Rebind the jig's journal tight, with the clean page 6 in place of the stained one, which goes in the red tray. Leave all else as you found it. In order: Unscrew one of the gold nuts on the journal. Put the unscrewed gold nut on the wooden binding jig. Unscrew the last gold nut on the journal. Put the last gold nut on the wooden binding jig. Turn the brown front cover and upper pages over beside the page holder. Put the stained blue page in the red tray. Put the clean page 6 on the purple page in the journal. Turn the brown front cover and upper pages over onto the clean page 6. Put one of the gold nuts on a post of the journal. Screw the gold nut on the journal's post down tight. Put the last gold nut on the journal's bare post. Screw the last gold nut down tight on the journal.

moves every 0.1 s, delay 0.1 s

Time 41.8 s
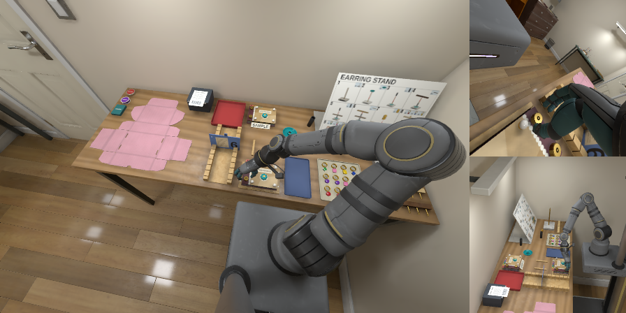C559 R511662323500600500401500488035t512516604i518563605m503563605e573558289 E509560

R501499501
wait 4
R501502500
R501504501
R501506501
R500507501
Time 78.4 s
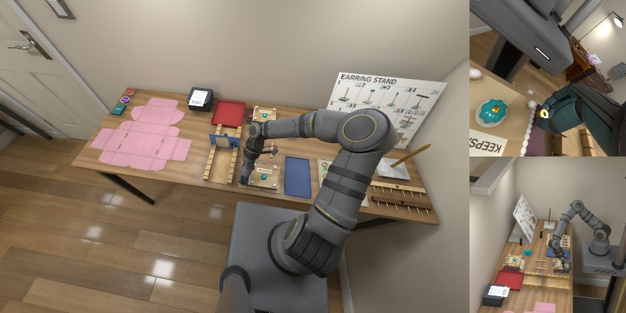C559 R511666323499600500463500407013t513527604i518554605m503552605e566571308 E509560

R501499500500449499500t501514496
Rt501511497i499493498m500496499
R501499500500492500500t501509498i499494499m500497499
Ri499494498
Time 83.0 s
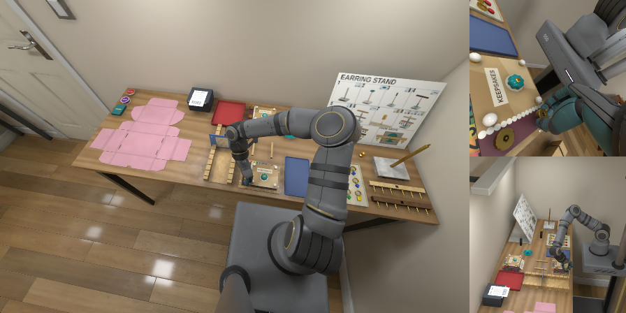C559 R511666323500600500529500404013t513526605i518553606m503550605e556575314 E509560

R501500500500509500500t500501500i500499500m500500501
R501500500500529500500t500499500i500501500m500501500
R501500500500551500500t500499500i500502500m500502500
R501500500500567500500t500498499i500502499m500503499
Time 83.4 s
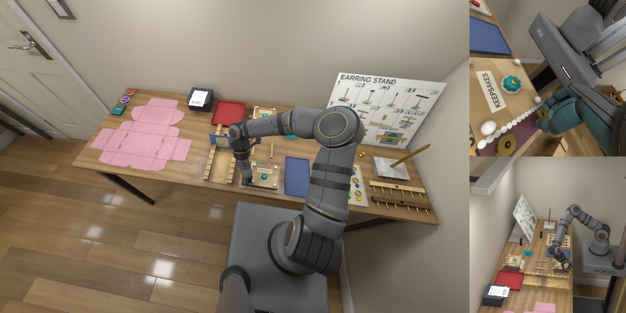C559 R511666323500600500511500401016t512524605i518555606m503551606e557575313 E509560

R501499500499573500500t500498500i500503500m500503500
R501499500499574500500t501494500i500505500m500507500
R501499500499574500500t501496500
R501499500500574500500t500498500i500502500
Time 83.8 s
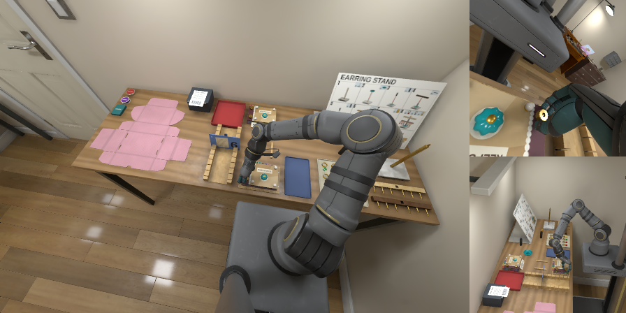C559 R511666323500600499425500433026t513519605i518559606m503558605e571568302 E509560

R501499500500570500500
R501500500500550500500
R502500500500527500500
hold
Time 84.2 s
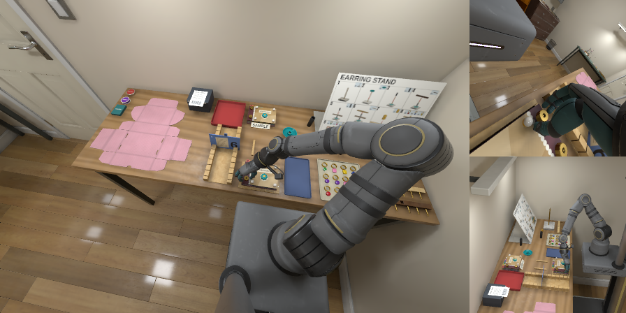C559 R511666323500600499400500492028t512519605i518560606m503559605e575561292 E509560

hold
hold
Rt500505500i499494500m500497500
Rt500507500i499492500m500495500
Ri500492499m500495500
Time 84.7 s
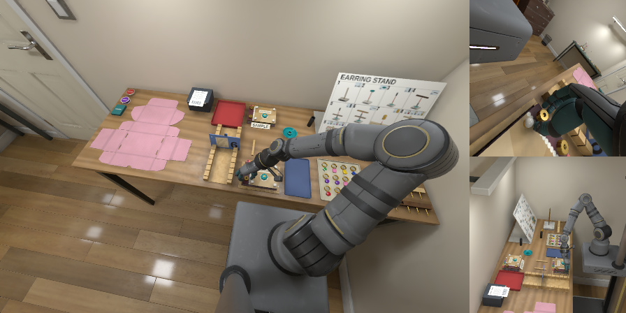C559 R511666323500600500400500494026t512520605i518559606m503559605e576561291 E509560

Rt500506500i500492499m500495500
Rt500501500i500497499m500495500
Rm500495500
Rt500500499
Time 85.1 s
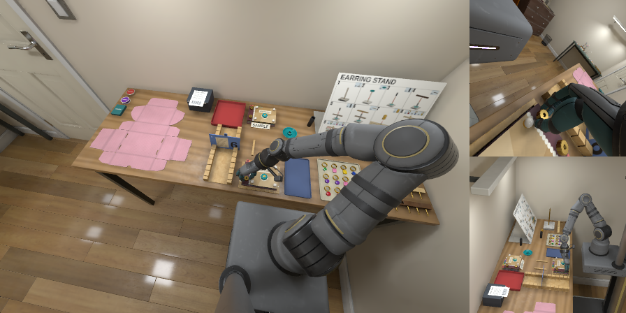C559 R511666323500600500400500494016t512524605i518553606m503553606e576561291 E509560

Rt501509498i500493498m500499499
Rt501515496i500490497m500498498
Rm500497498
R500500500500496501500
R499499500500475501500
R499499500500451501500
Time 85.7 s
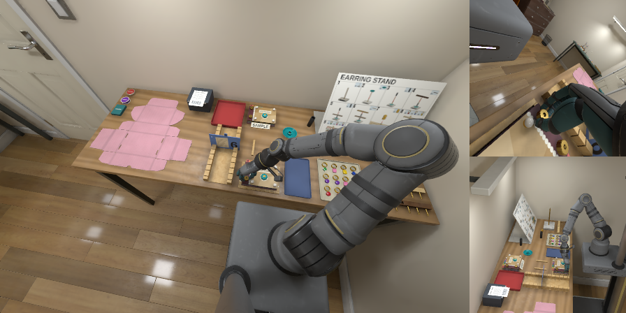C559 R511666323500600500400500493014t512525605i519552606m503552605e576561292 E509560

R500499501500432500500
R501500501500425500500t502514496i498490497e474523541
R501500500500423500500t502516495i498488496m501496498
R501500500501423500500t502517495i499487496m501495498
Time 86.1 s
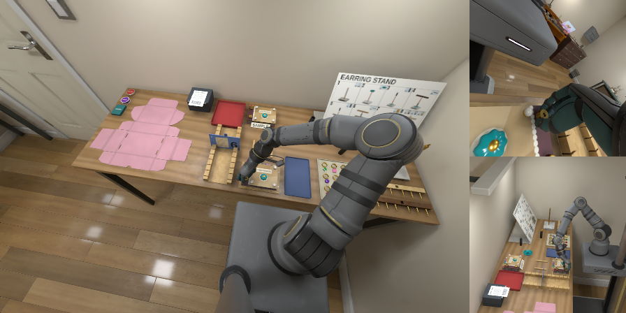C559 R511666323499600500425499433013t512526605i518553606m503551605e572568302 E509560

R501499500501424500500
R501499501501428499500
R500499501500449499500
hold
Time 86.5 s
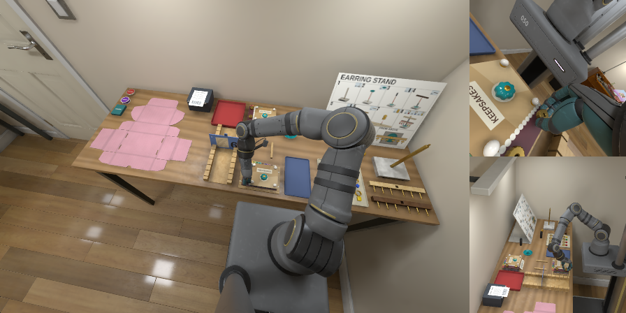C559 R511666323499600500506500400013t513526605i519552606m504551605e560574312 E509560

hold
R501500500500499500500
hold
Rt501512497i498490497m500497499
R501500500500503500500t500504499i499497499m500499500
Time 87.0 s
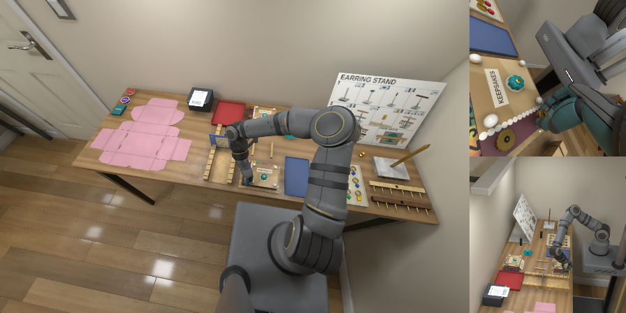C559 R511666323500600499529499404013t513526605i519552606m504551605e556575314 E509560

R501500500500509500500t500499500i500501500m500501500
R501500500500529500500t500499500i501501500m500501500
R500500500500551500500t500499500i501502500m500502500
R501500500500567500500t500498500i500502500m500503500
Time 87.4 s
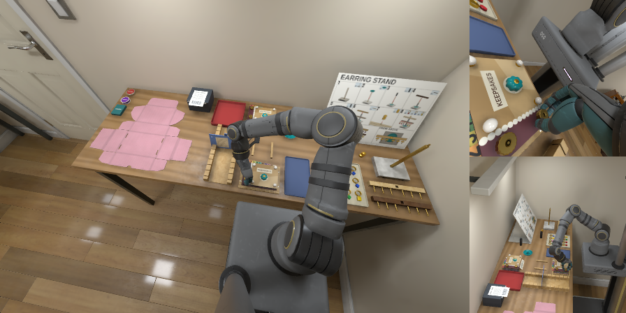C559 R511666323500600500519500402016t512524605i519554606m503553605e557575313 E509560

R501499500500573500500t501495500i500506500m500506500
R501499500500574500500t501494499i499505499
R500499500500574500500t500496499
R500499500500574501500t500499500
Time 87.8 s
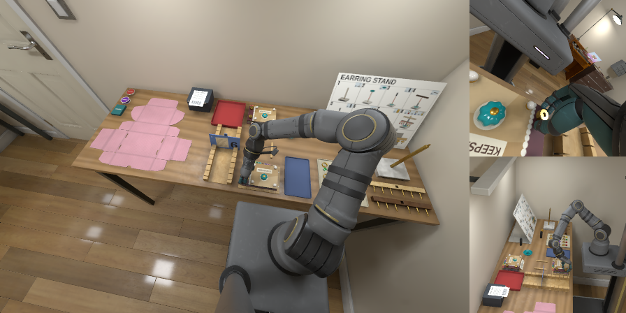C559 R511666323500600500433500426027t513519605i519559606m503558605e571567302 E509560

R501499500500570501500i499500500
R502500500500550500500t500501500
R502500500500527500500
hold
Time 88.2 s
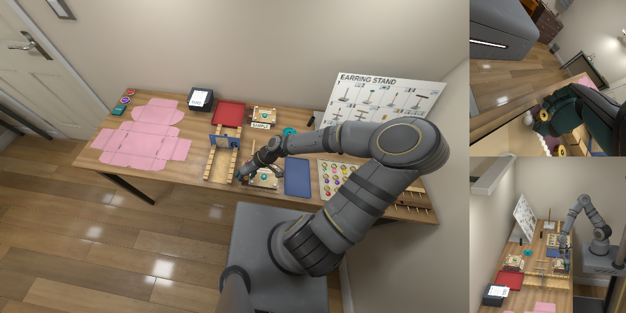C559 R511666323500600500401500486028t513519605i518560605m503559605e575562293 E509560

hold
hold
Rt500503500i500497500m500497500
Rt500505500i500495500m500494500
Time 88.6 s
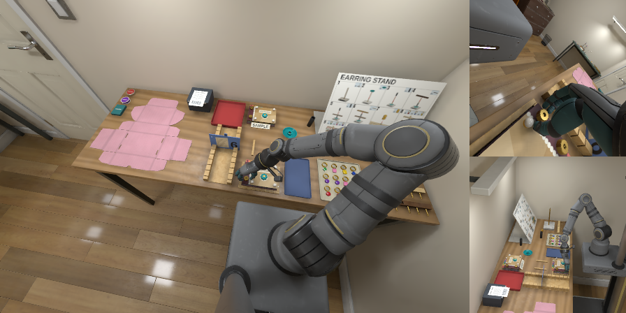C559 R511666323500600500400500494027t513519605i517559605m503559605e576561291 E509560

Ri500494500
Rt500505500i500494500m500494500
Rt499504500i500494500m500494500
Rt499500500i500499500m500494500
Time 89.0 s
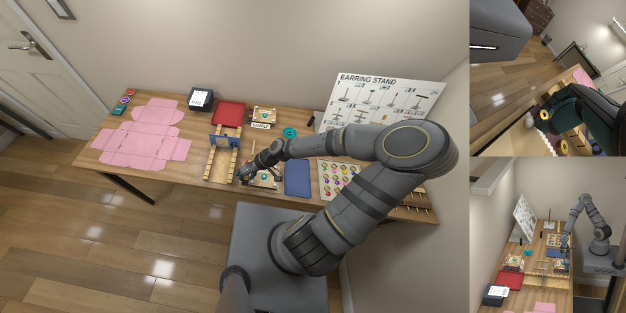C559 R511666323500600500400500494016t513524605i518553606m503552606e576561291 E509560

Rt500504499i500496499m500499499
Rt501510497i500493497m500498498
Rt501516495i500489496m500496497
hold
R501499500500496500500t501515495m501495498
R500499500500475500500
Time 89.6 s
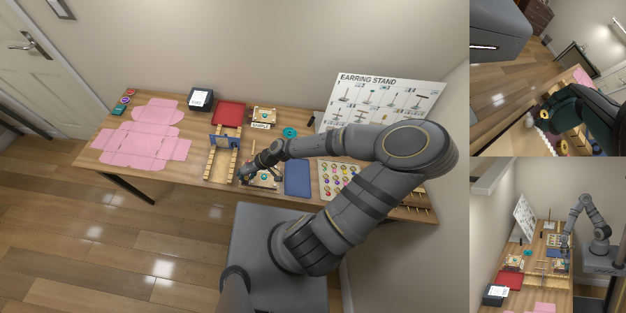C559 R511666323500600500400500494013t513525604i518553605m503551605e576561291 E509560

R500499500500450500500i499489496
R500499501500432500500
R500499501500425500500
R501500500500424500500
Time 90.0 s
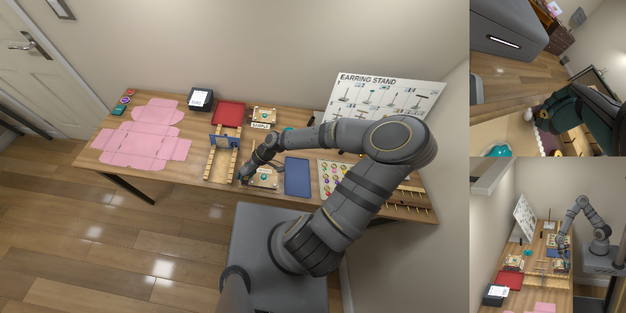C559 R511666323500600500413500451013t513526604i518552605m504551605e574566299 E509560

R501500500500424500500
R501499500500424500500
R500499500500428499500
R500499501500449499500
